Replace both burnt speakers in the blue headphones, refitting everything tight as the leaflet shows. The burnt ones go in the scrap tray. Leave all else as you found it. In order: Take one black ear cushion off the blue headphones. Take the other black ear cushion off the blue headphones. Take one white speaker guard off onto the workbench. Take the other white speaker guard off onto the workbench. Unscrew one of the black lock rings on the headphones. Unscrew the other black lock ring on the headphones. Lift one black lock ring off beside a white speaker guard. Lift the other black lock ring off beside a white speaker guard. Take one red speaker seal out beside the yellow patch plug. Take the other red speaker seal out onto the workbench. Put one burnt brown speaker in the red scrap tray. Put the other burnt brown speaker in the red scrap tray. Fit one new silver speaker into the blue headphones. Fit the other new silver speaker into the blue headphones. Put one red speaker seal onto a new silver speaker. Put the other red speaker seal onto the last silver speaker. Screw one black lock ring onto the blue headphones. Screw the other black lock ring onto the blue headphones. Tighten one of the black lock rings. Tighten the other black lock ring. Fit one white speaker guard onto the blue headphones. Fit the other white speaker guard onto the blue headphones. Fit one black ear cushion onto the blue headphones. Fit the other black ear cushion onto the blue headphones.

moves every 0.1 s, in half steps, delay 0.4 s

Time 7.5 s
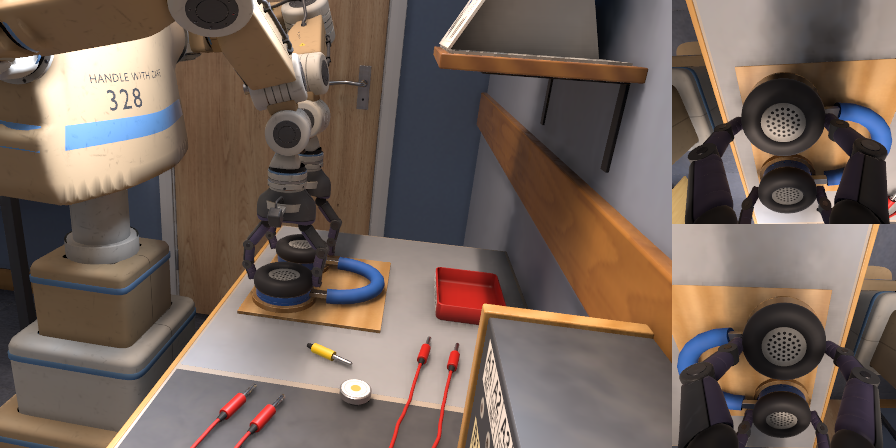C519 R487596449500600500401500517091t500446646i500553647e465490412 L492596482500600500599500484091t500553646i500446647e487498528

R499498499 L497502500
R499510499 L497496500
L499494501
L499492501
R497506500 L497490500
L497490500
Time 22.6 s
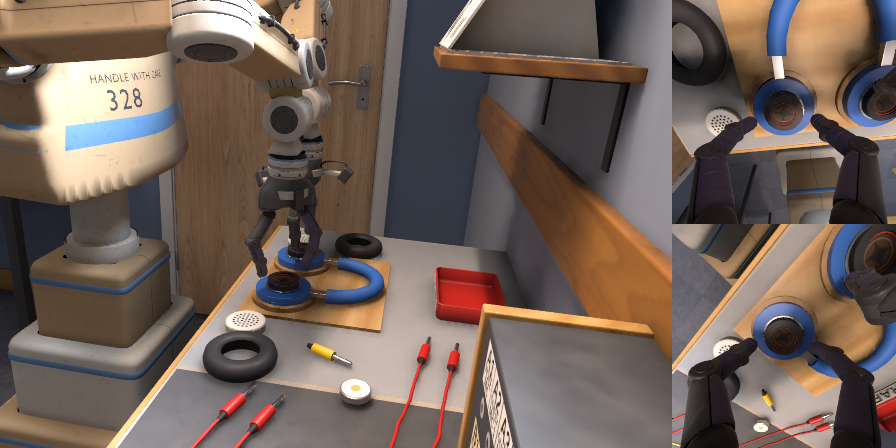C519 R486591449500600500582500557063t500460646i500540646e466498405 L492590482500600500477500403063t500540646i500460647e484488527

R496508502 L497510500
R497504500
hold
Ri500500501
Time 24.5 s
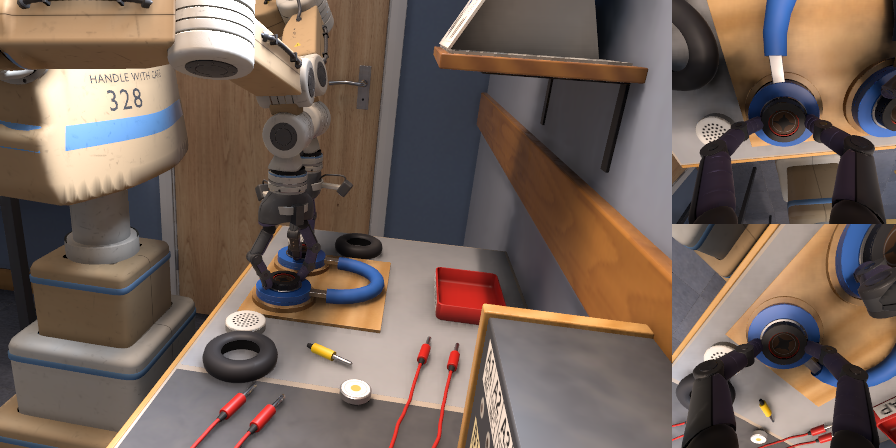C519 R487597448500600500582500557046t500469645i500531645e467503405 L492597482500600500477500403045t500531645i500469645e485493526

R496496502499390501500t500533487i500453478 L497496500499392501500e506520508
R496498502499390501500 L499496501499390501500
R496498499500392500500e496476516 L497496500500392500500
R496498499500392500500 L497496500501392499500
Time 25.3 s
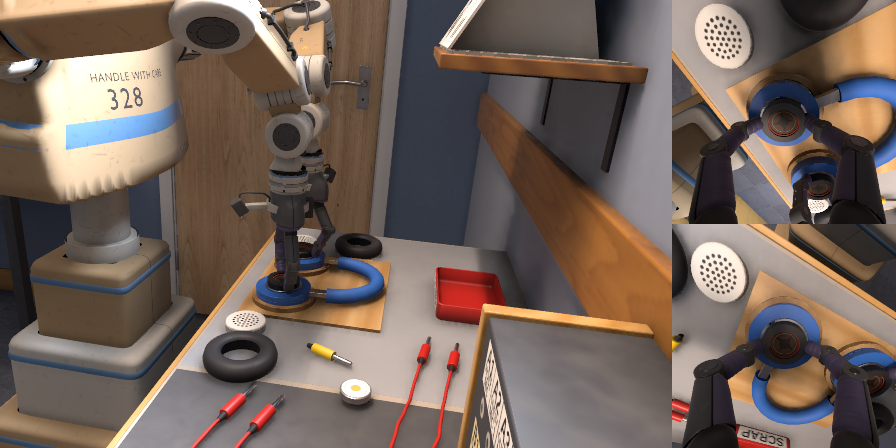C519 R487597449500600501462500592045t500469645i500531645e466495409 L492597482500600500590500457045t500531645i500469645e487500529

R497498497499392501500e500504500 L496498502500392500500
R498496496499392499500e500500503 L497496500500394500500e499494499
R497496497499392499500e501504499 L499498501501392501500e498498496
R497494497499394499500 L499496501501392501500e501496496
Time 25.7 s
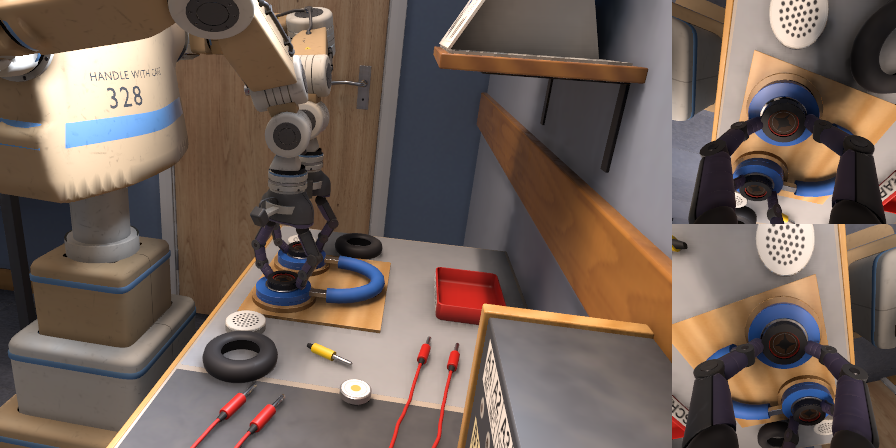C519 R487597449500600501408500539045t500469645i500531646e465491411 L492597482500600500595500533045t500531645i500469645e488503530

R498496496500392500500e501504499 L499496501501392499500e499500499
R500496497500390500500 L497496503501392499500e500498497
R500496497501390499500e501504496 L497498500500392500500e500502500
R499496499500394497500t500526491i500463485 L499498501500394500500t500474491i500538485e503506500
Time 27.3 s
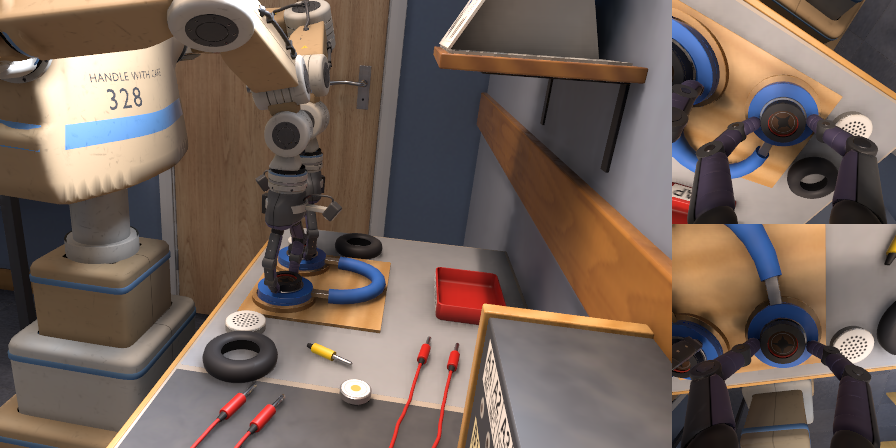C519 R487596449500600500456500410054t500464645i500535646e466494409 L492596483500600500473500596053t500535645i500465646e487501530

R497498500500614500500 L499496501500614500500
R497498500500614500500t500500501 L499496501499614499500
R497498500500612500500e500514497 L499498501500612500500
R499496501500616500500 L499496501500616500500e494490495
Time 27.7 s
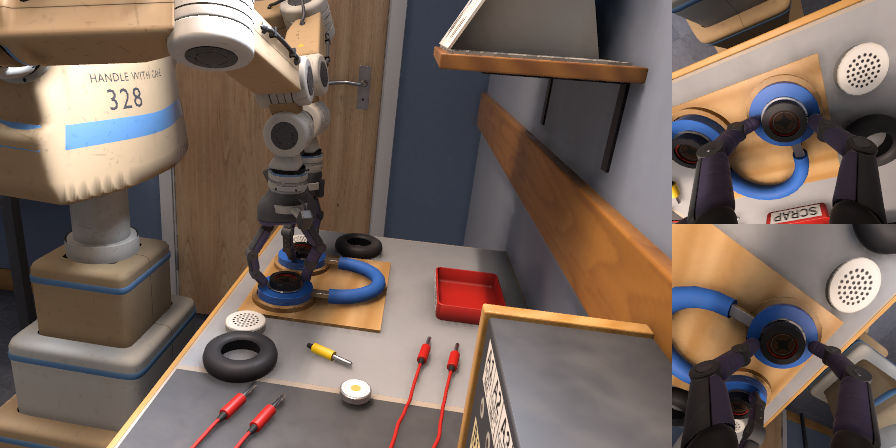C519 R487596449500600501404500471056t500463645i500537646e467500406 L492596482500600500552500586056t500537646i500464647e486496527

R497498500499614501500e503500506 L497496500500614500500
R497498500499614501500e500494506 L497498500500614500500e501504501
R499494501500612500500e503494503 L499496501500612500500
R499498501500614500500e500500500 L499498501500614500500e503504503
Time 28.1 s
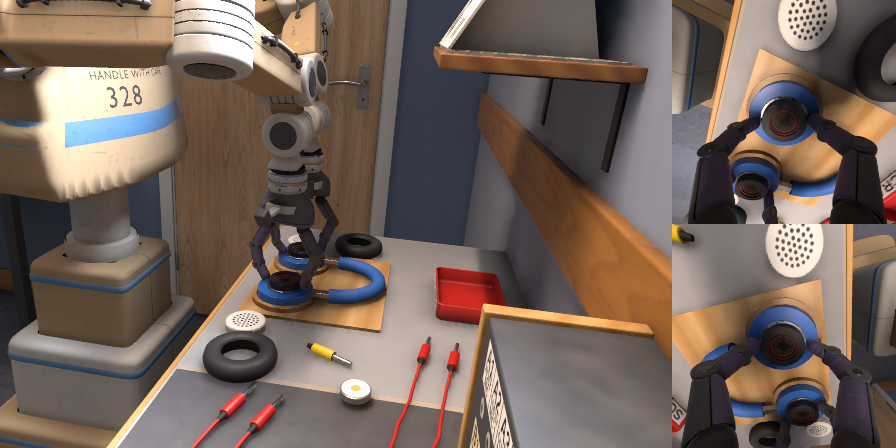C519 R487596449500600500413500550057t500463646i500537647e467503404 L492596483500600500598500521056t500537646i500464647e484491525

R497498500500614500500e500504500 L497498500499614499500e504510504
R497498500500612500500e500500500 L497498500499612499500e504510504
R497498500500614500500 L499498501500614500500e501504501
R497496500500614500500e500502500 L497496500500614500500e500504497
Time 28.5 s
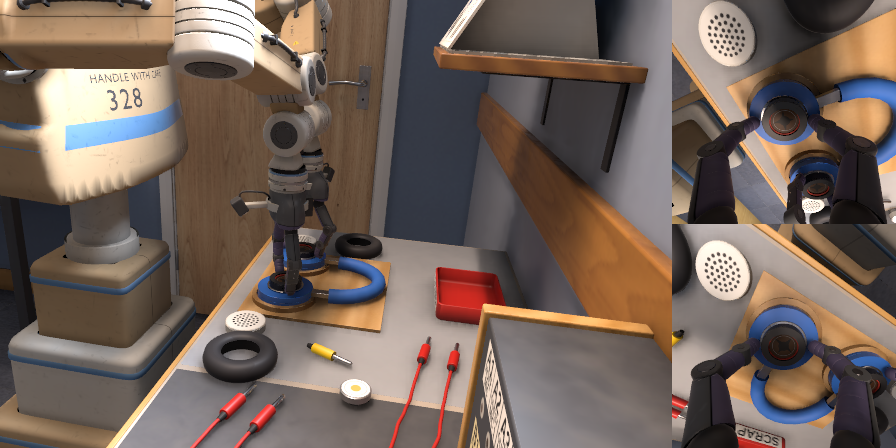C519 R487596449500600500478500598057t500463646i500537647e467503405 L492596483500600500582500442056t500537646i500464647e484490524

R499498499500614500500e500502500 L497498500500614500500
R500498500500606500500e500496503 L497498500500606500500e501502501
R497498500500570500500 L499498501500570500500
R497496500500526500500 L499498501500526500500
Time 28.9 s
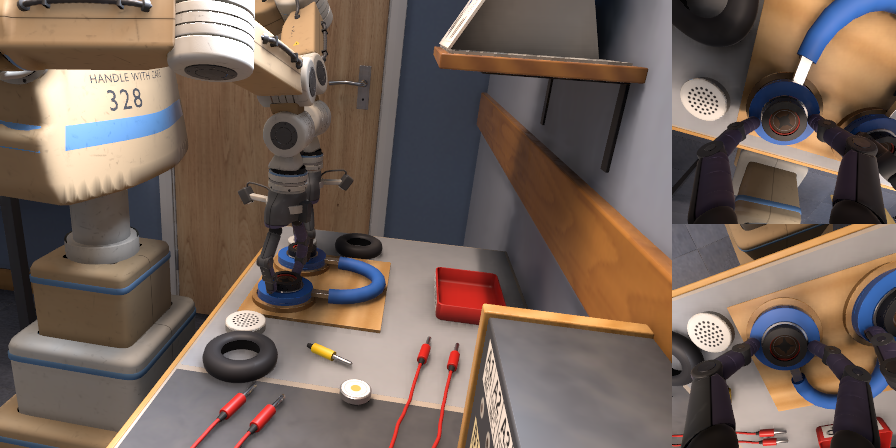C519 R487596449500600500556500583057t500463646i500537647e467503405 L492596483500600500514500401056t500537646i500464647e484491525

hold
Rt500505500i500495500 Lt500495500i500505500
hold
R499500501t500505500i500499500 L499498501t500495500i500505500
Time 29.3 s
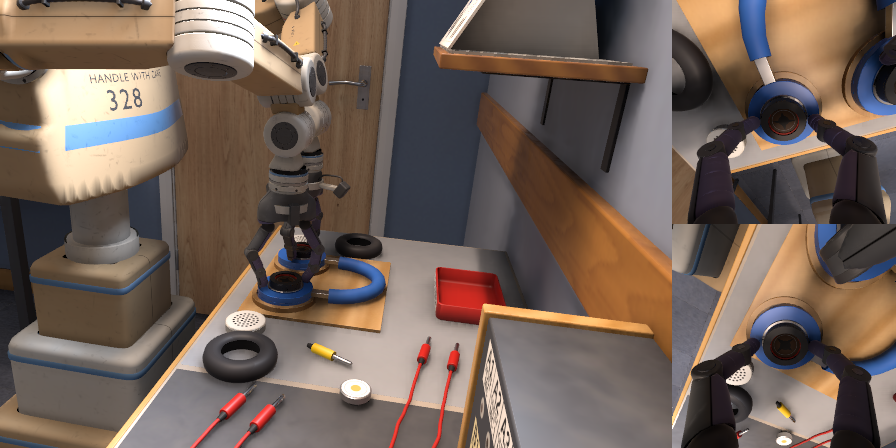C519 R487596449500600500593500536057t500463646i500537647e467503405 L492596483500600500455500411056t500537646i500464647e484491525

Rt500503499i500495499 Lt500499500i500501500
Rt500516496i500476494 Lt500487497i500519495
Rt500528490i500459484 Lt500474491i500537486
Rt500534485i500452476 Lt500464485i500549476
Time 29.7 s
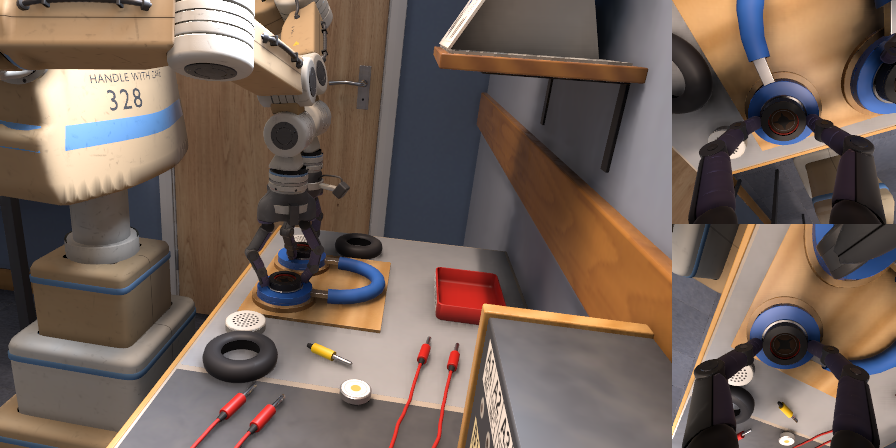C519 R487596449500600500593500536051t500467646i500534647e467503405 L492596482500600500454500411050t500533646i500467647e484491525

Rt500533486i500454478 Lt500466486i500547477
Rt500534486i500454478 Lt500466486i500548477
Rt500532487i500455479 Lt500467487i500547478
Ri500455480 Lt500468487i500546478
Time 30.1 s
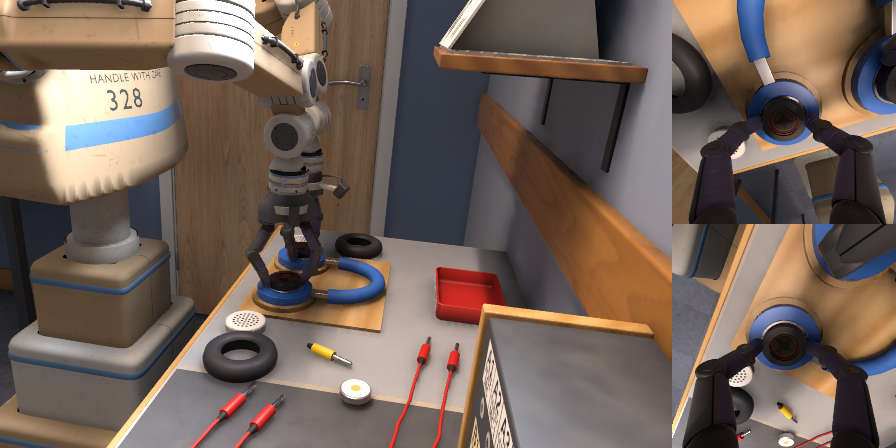C519 R487597449500600500593500536045t500470646i500531646e467503405 L492596482500600500454500411046t500531646i500469646e484491525

Rt500531488i500456481
Ri500457481 Li500545479
R497496500500492500500 L497498500499492499500
R497496500500454500500t500530488 L497498500499454499500
R497498500499414501500 L497498500500414500500
R496498502499392501500e499474516 L499498501500392500500
R496498502499384501500 L499498501500384500500
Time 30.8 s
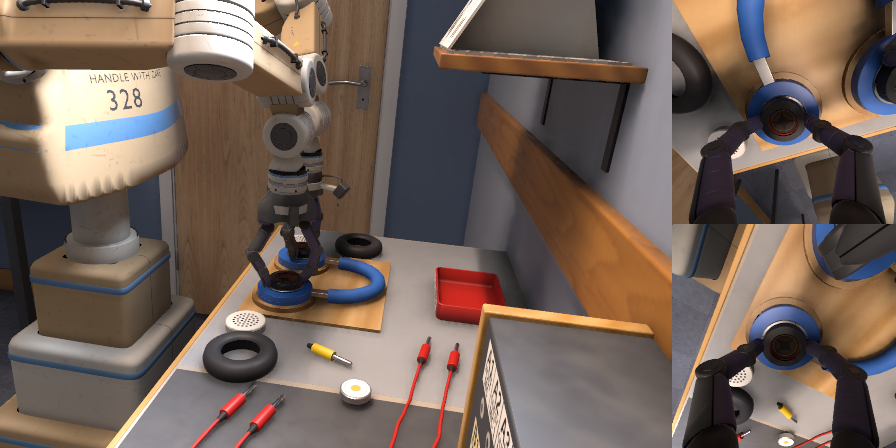C519 R487596449500600500593500536044t500470645i500531646e467503405 L492596482500600500454500411045t500530645i500469646e484491525

R497496500499386501500t500532488i500456481 L499498501499386499500
R497498500499386501500 L499498501499386499500
R497498500500384500500e496478518 L499498501499384501500
R494498500499386499500 L499498501499386501500
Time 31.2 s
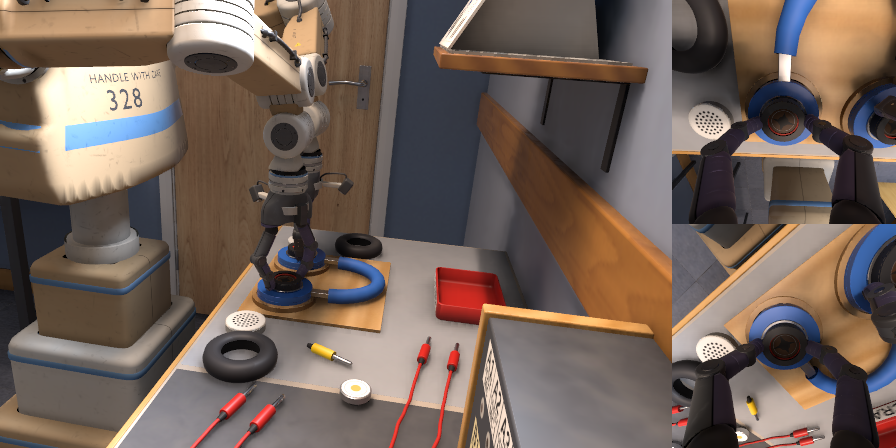C519 R487596449500600500564499577045t500470645i500531646e467500406 L492596482500600500504500400045t500530645i500469646e485494526

R497496500499386499500 L496496502500386500500
R497496500497386500500 L496496502501386499500e503512500
R497496500497384500500t500531488i500457481e498490514 L496498502500386500500e500504500
R497496500499386499500e500502503 L497498500500388500500e500500497
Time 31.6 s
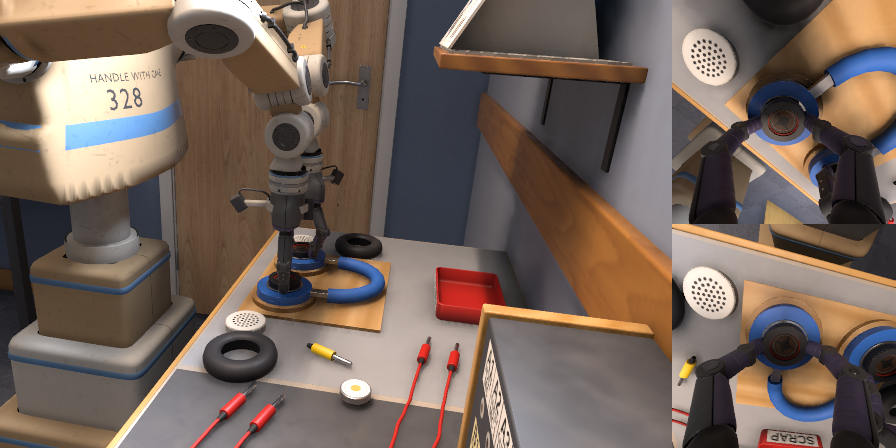C519 R487597449500600501488499599045t500470646i500531646e466495408 L492596482500600500576500435045t500530645i500469646e487500529

R497496500499388499500 L497496500500388500500e500504500
R499496499499386499500e500500503 L496496502500386500500e500502500
R497496500499384499500e501504499 L496496502500384500500e500502500
R499496499500384500500 L497498500500386500500e500498497
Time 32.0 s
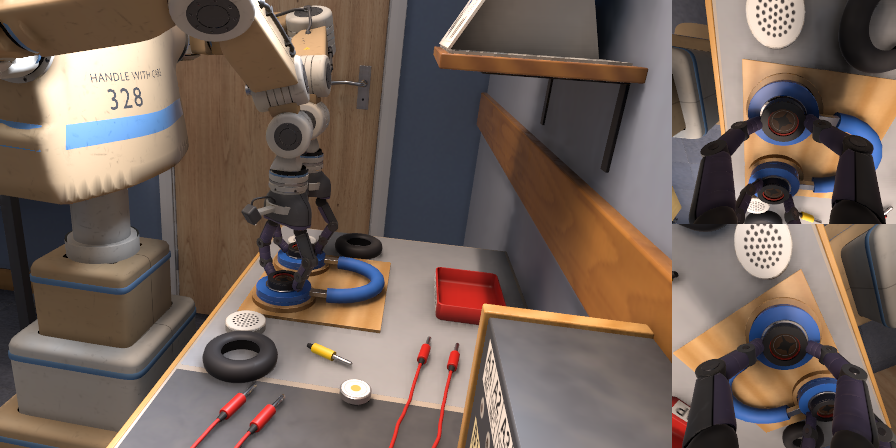C519 R487596449500600500419499558045t500470646i500531646e465491411 L492596482500600500599500511045t500530645i500469646e488503530

R499496499500384500500e500500500 L497498500500384500500e500502497
R497496500501384499500 L496496502500386500500e499496499
R496496499501386499500e501504496 L497496500500386500500
R496496499500384500500t500523492i500467488 L497496500500384500500t500476492i500536487e500500497
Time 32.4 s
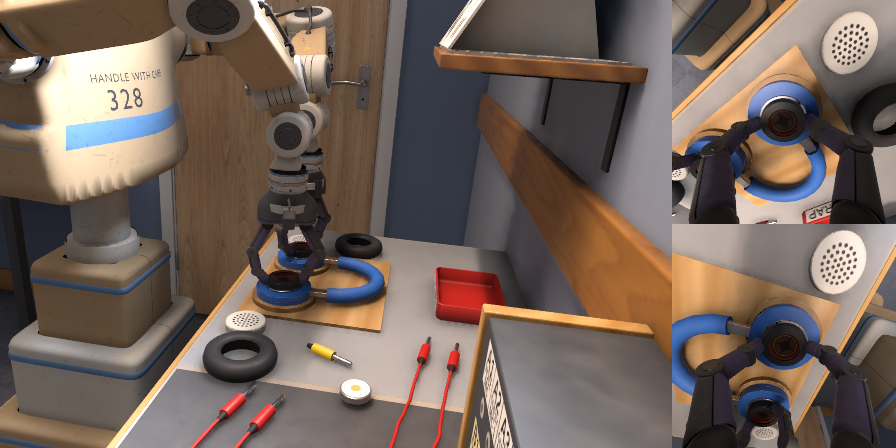C519 R487596449500600500402500482045t500470646i500531646e465491411 L492596483500600500561500579045t500530645i500469646e488503530

R499496499500386500500t500508498i500488498e501506496 L497498500500384500500t500492498i500513497
R499496499501394499500t500499500i500501500 L497498500500394500500t500501500i500499500e503512500
R497498500501432499500t500497500i500503500 L497500500500432500500t500503500i500497500
R499494499501480499500t500496500i500504500 L497496500500482500500t500504500i500497500
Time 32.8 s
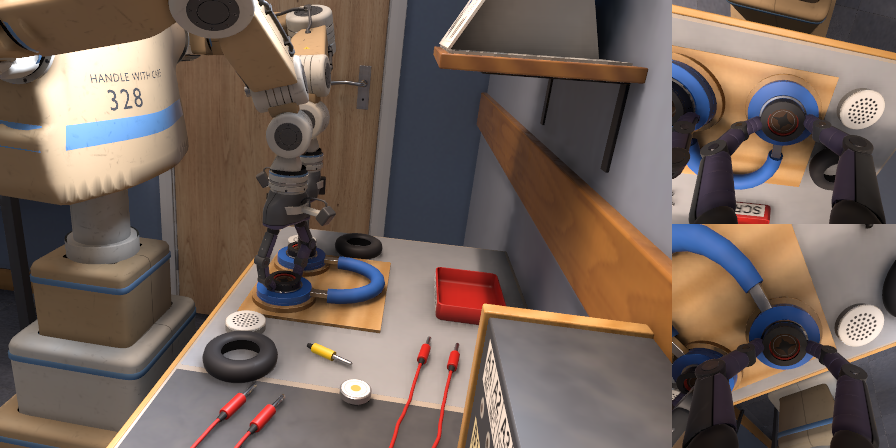C519 R487596449500600500447500415045t500470646i500531646e465491412 L492596483500600500483500599045t500530645i500469646e488503530

R499496501500540500500 L497496500500540500500
R497498500500586500500 L499498501500586500500
R497498500500608500500t500499500 L499498501500608500500i500499500
R499498499500612500500t500499500 L497496500500614500500t500501500e494472489
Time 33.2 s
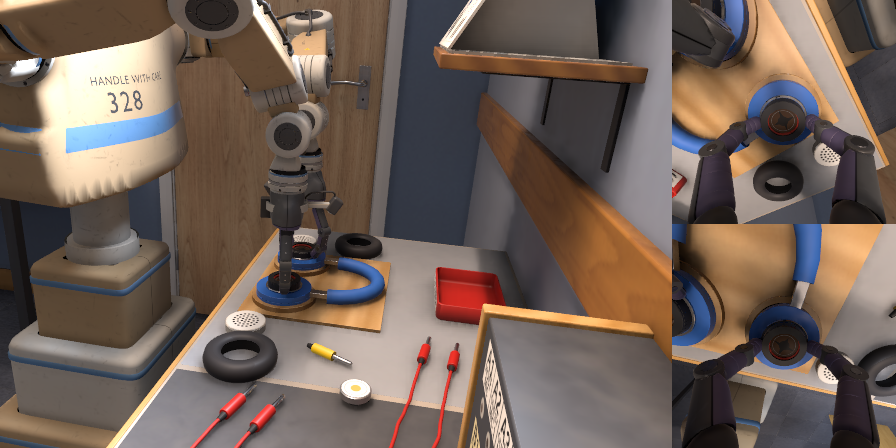C519 R487596449500600500513500401050t500467646i500533646e465490412 L492596482500600500424500565050t500533645i500466646e488505531

R499498499500612500500 L497496500500614500500
R497498500500614500500t500499500 L499496499500612500500t500501500
R497498500500616500500 L499498501500614500500t500501501
R499498501499612499500e503520494 L499498501500614500500e493476487
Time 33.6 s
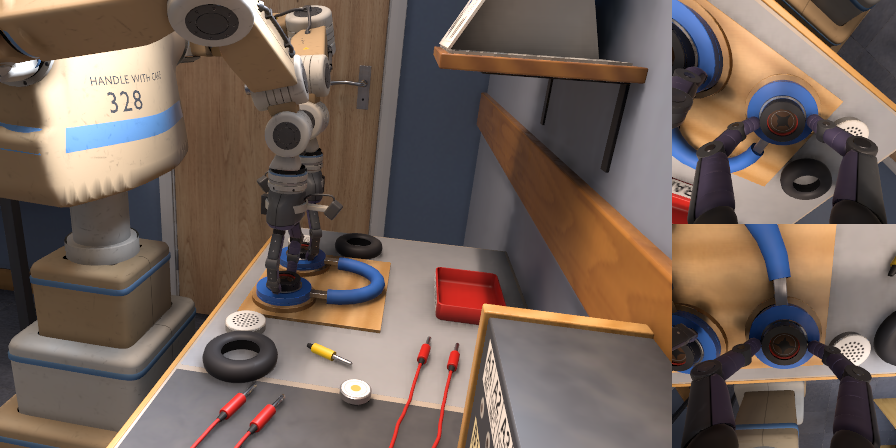C519 R487596449500600500465500406055t500464646i500536646e466493409 L492596483500600500464500593054t500535645i500464646e488502530

R499498501499614499500 L497496500500614500500
R497496500500612500500 L497496500500612500500
R497498500500612500500 L497498500500612500500
R497498500500614500500e504514498 L500498500499614499500
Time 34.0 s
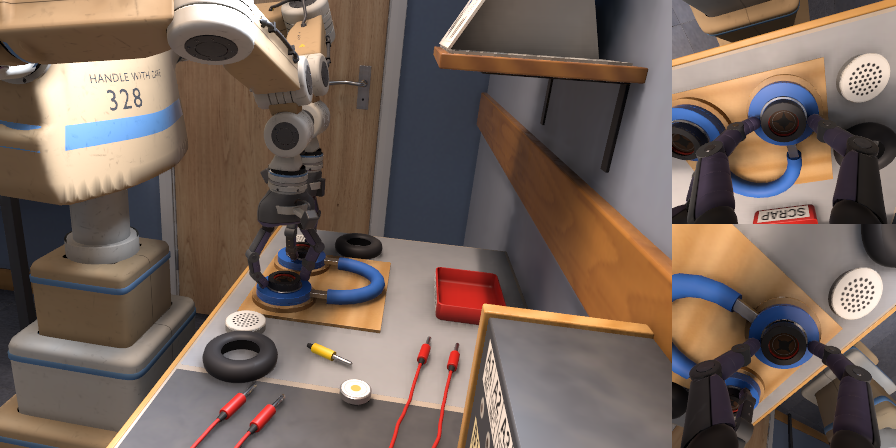C519 R487596449500600500408500462056t500463646i500536646e467499406 L492596483500600500543500590056t500536645i500464646e487497528

R497498500500612500500e499496504 L499496501499612499500e496494493
R497496500500612500500 L497496500500612500500e500500500
R497498500500612500500e500498503 L496498502500612500500e503508503
R499498499500614500500 L497498500500614500500
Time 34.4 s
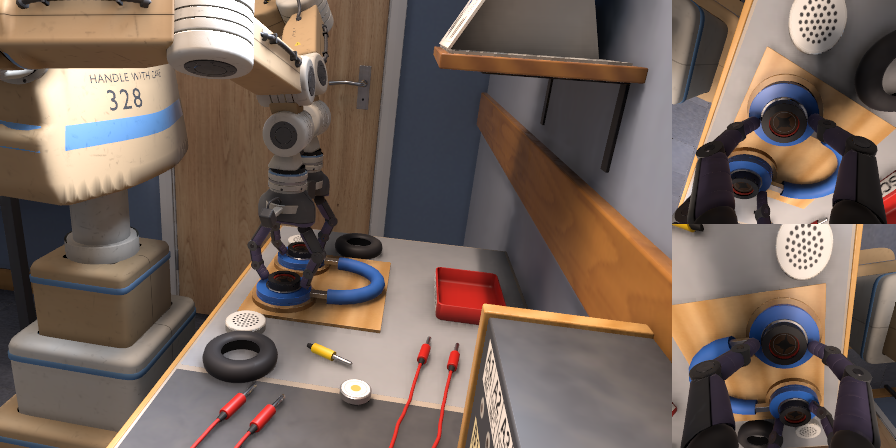C519 R487596449500600500409500542056t500463646i500536646e467503405 L492596482500600500596500530056t500537646i500464646e485492525

R499496501500614500500e500498503 L499498501500614500500e501502501
R497498500500614500500 L499496501500612500500e501504501
R499498501500612500500e500498503 L499498501499612499500e501504501
R497498500500612500500e500498500 L497498500499614499500e500502497
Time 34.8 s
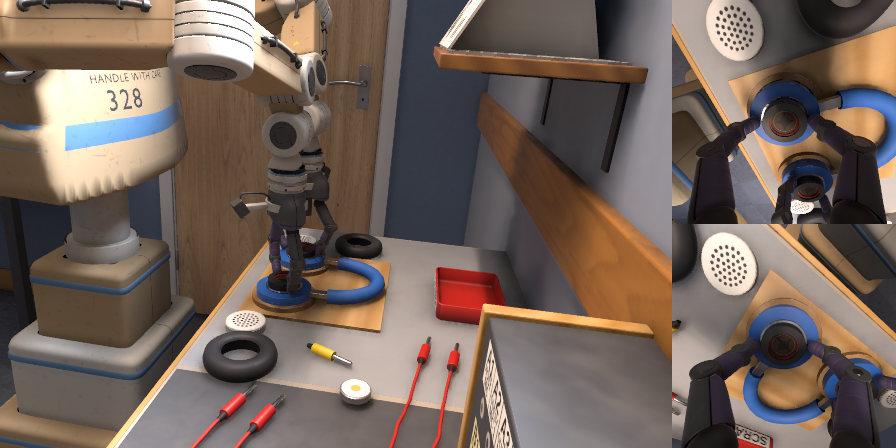C519 R487596449500600500468500595056t500463646i500536646e467503405 L492596482500600500587500451056t500537646i500464646e484491525

R497496500500614500500e500496500 L497498500500614500500e500502497
R497498500500606500500 L497496500500606500500e503506503
R499498499500570500500 L499498501500570500500
R499498501501528499500 L499498501
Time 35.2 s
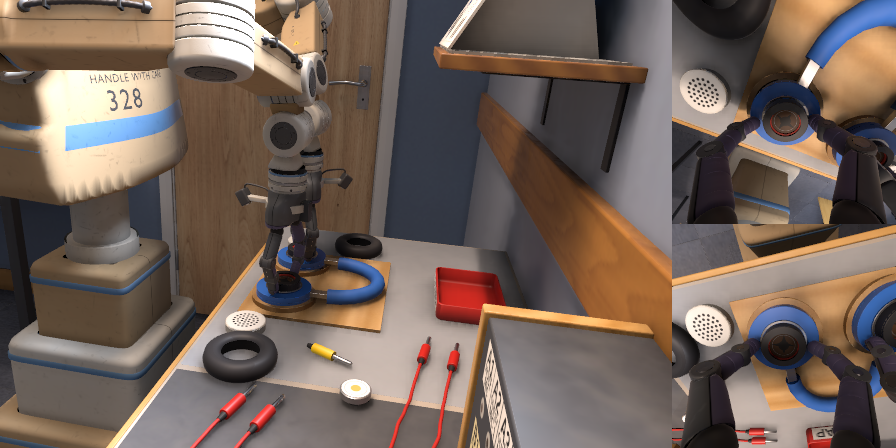C519 R487596449500600500547500588056t500463646i500536646e467503405 L492596483500600500524500403056t500537646i500464646e484491525

hold
R497496500500500500500t500505500i500495500 Lt500495500i500505501
hold
R497498500 Lt500495500i500505500
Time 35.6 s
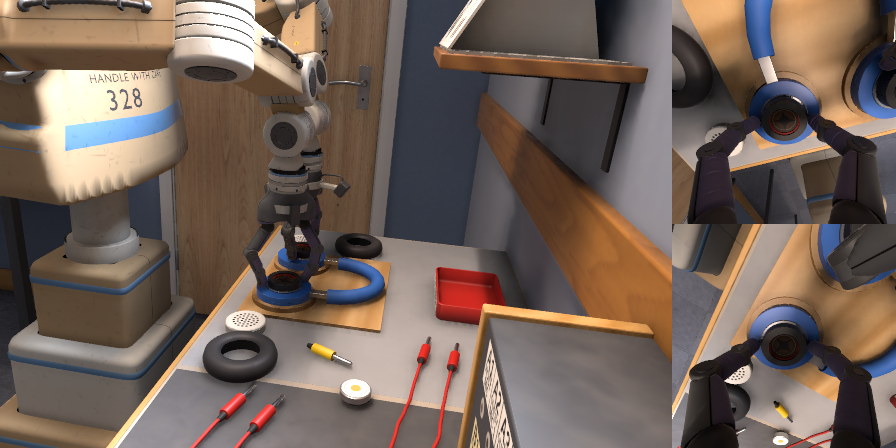C519 R487596449500600500593500538056t500463646i500536646e467504405 L492596483500600500456500410056t500537646i500464646e484491525

R497500500t500500501i500499500 Lt500499500i500501500
Rt500513497i500481495 L499500501t500486497i500520495
Rt500526492i500463487 Lt500473491i500537486
Rt500535486i500452477 Lt500464485i500549476
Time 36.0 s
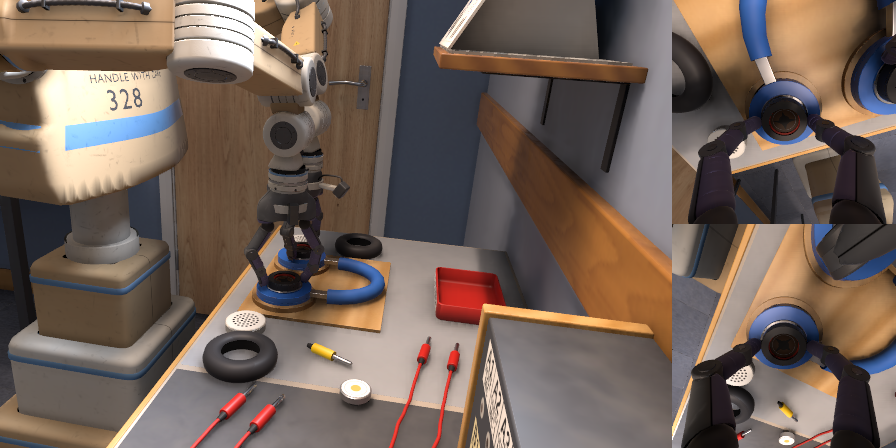C519 R487596449500600500594500535051t500466646i500533646e467504404 L492596482500600500455500411051t500534646i500467647e484491525

Li500547477
Rt500535486i500452476 Lt500466486
Rt500534486 Lt500467487i500545479
Lt500468488i500544480
Lt500469488
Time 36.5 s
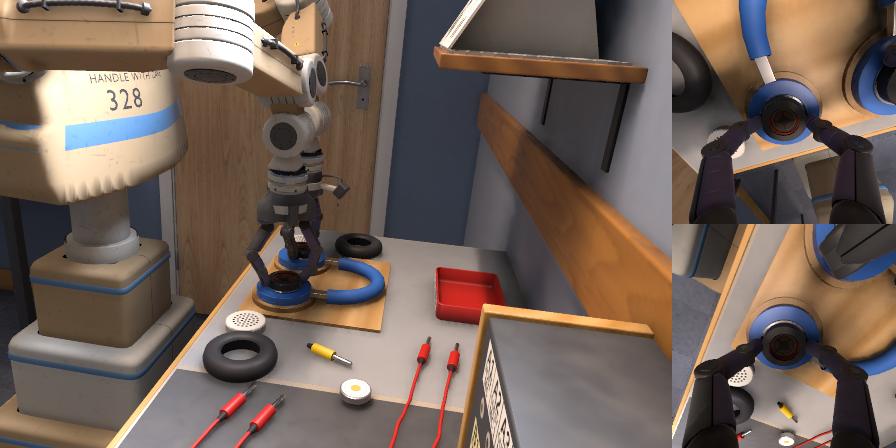C519 R487596449500600500593500536046t500469645i500531646e467504404 L492597483500600500455500411045t500531646i500469646e484491525

Li500543480
R497498500500492500500 L499496501499494499500t500470489i500543481
R497498500500456500500 L497496500499456499500
R497496500500416500500e497482509 L497496500500414500500
R499496501500392500500 L499498501500392500500
R497496500500388500500 L499498501500388500500
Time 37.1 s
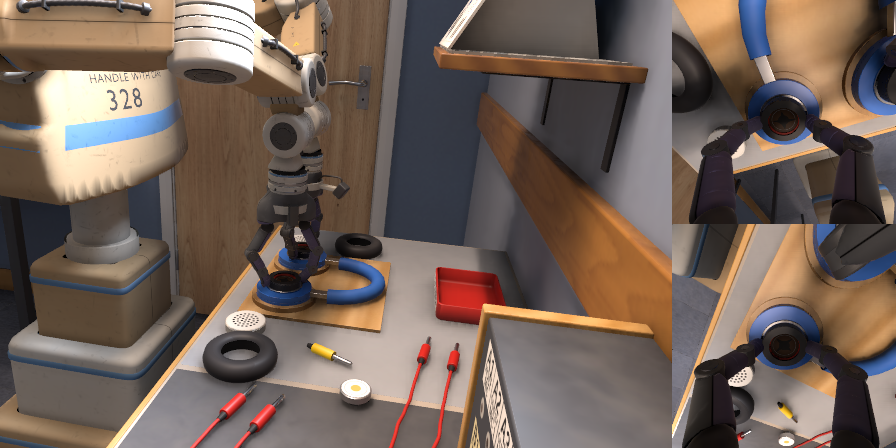C519 R487596449500600500593500536045t500469645i500531646e467504404 L492597483500600500455500411045t500531646i500469646e484491525

R497496500500388500500e498474514 L499498501500388500500
R499498499500390500500 L499498501499388499500
R499496499499390499500 L499498501499390499500
R497498500499390499500 L499498501500390500500
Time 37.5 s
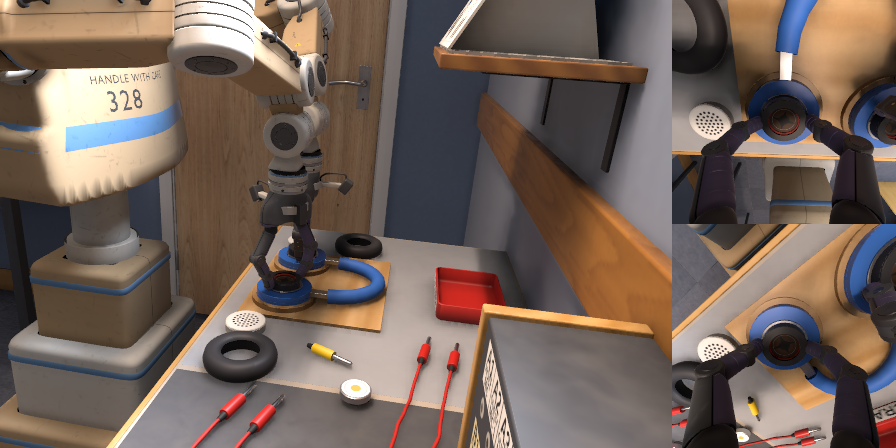C519 R487596449500600500565500576045t500470645i500531646e467501405 L492596482500600500502500400045t500531646i500469646e485495526

R497496500500390500500e495474517 L499496501500390500500
R497496497500390500500 L499496501499388499500e505520510
R497496497500388500500e496484513 L497496503499388499500e502506507
R499496499500390500500e499496507 L497498503500390500500e500500500
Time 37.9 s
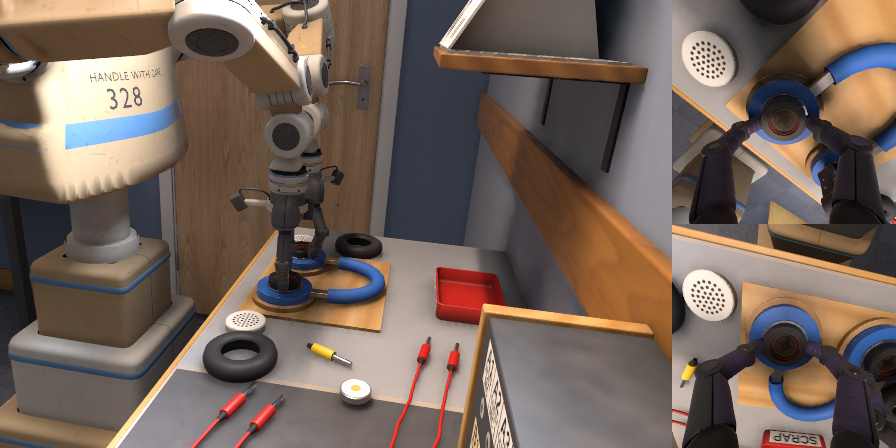C519 R487596449500600500490500600045t500470645i500531646e466496408 L492596482500600500574500432045t500531646i500469646e487500529

R499498499499388499500e501506501 L497498503500390500500e500498500
R497496500499390499500 L497496503500390500500e501500499
R496496499500388500500e500502500 L494496503500388500500e500500497
R499496499500390500500e500506494 L494498503501390501500e500502494
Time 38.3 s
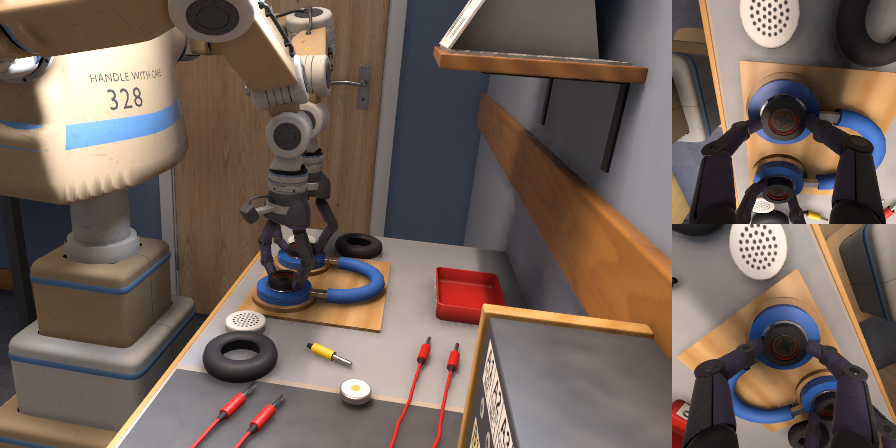C519 R487596449500600500422500563045t500470645i500531646e465491411 L492596482500600499600500506045t500531646i500469646e488503530

R497500497500390500500e500508497 L496498502501390501500e498502496
R499496499500388497500e500502500 L496496502501388501500e500502494
R496496499501390499500e500502500 L493496502500390500500e500500497
R496496499500390500500e500502500 L494496500500390500500e500502497
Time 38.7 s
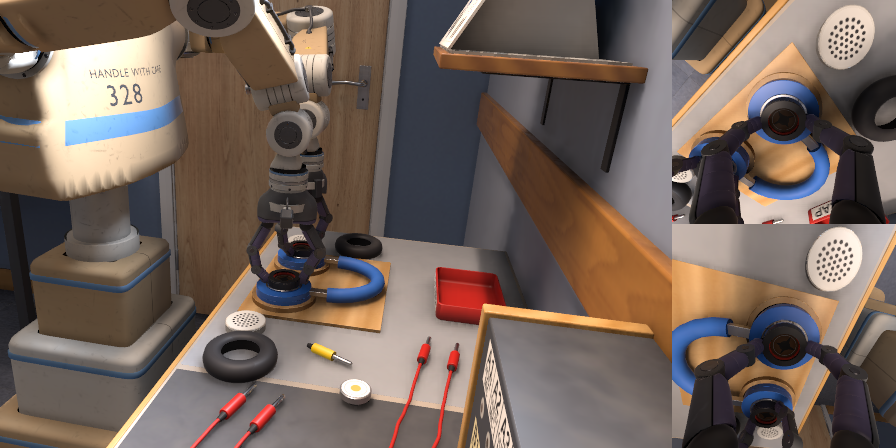C519 R487596449500600500401500487045t500470645i500531646e465490412 L492596482500600499565500576045t500531646i500469646e488503531

R497496500500388500500e501504501 L494496500500390500500e500500500
R499496499500396500500 L494496500500396500500
R499496499501434499500e500500500 L496496499500434500500
R497494500 L496494499500472500500
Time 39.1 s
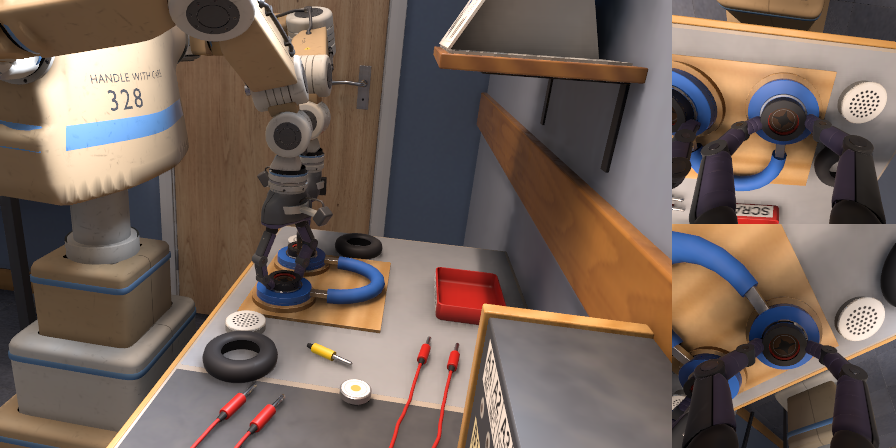C519 R487596449500600500439500420045t500469645i500531646e465491411 L492596483500600500492500600045t500531646i500469646e488503530

R497490500500496500500 L496492499500496500500
R500488500 L497490500
L497492500
L497494500
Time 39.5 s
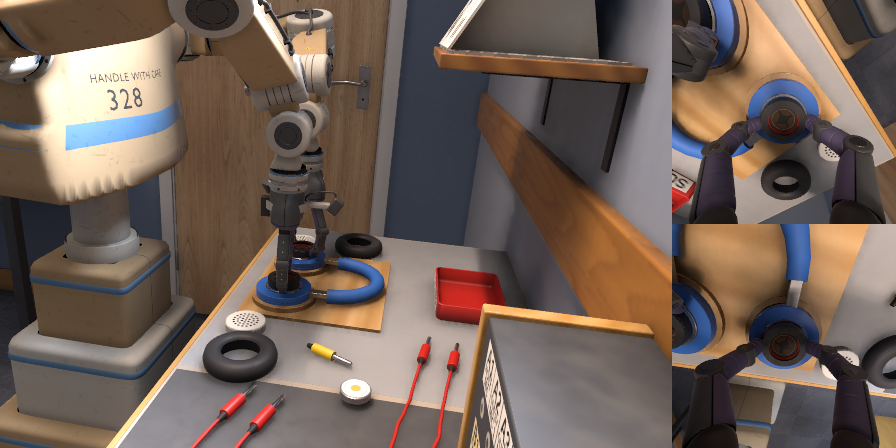C519 R487596449500600500503500400045t500470645i500531646e465490411 L492596483500600500431500572045t500531646i500469646e488504531

hold
hold
hold
R497488500 L499490501e499488499
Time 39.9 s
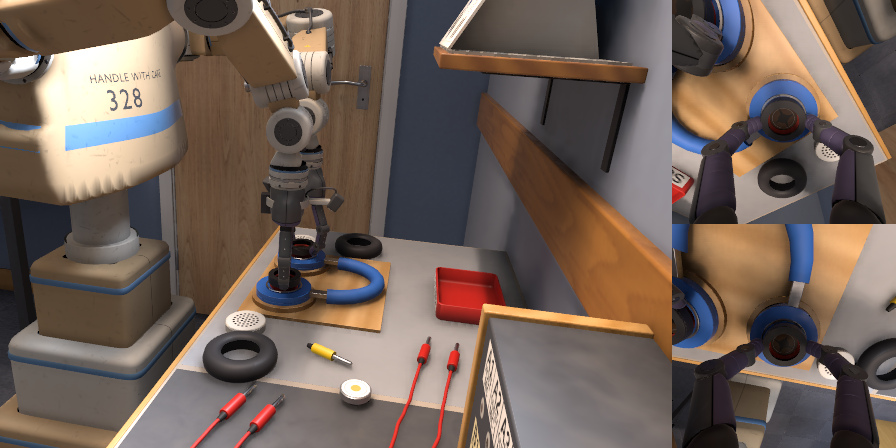C519 R487595449500600500505500400045t500470645i500531646e465490411 L492595483500600500429500571045t500531646i500469646e488504531

R496480499500506500500 L499480501500506500500e496470496
R491476489500538500500 L497476509500540500500e494458500
R485478475500576500500 L496480518500576500500e497464511
R479482461500596500500 L497484530500596500500e499470521
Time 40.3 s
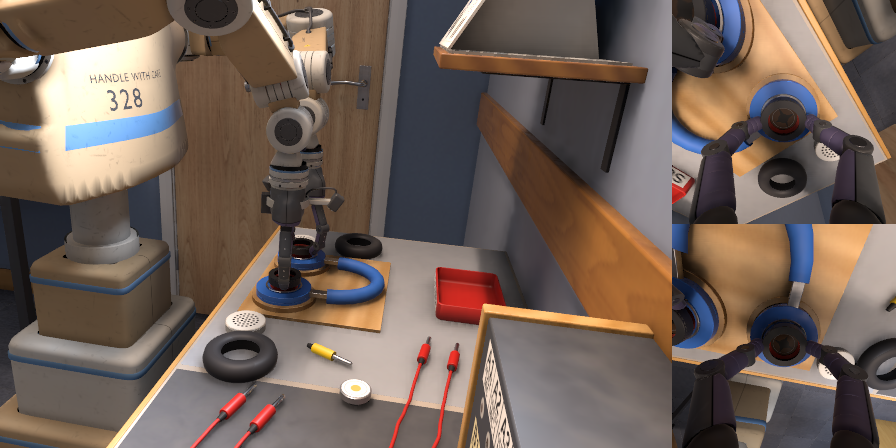C519 R487595449500600500505500400045t500470645i500531646e465490411 L492595482500600500430500571045t500531646i500469646e488504531

R475486454500600500500 L497486535500600500500e502478530
R470494450499600501500 L495492540500600500500
R470496450499600501500 L496494543500602500500
R470500450500600500500 L497496544501602501500
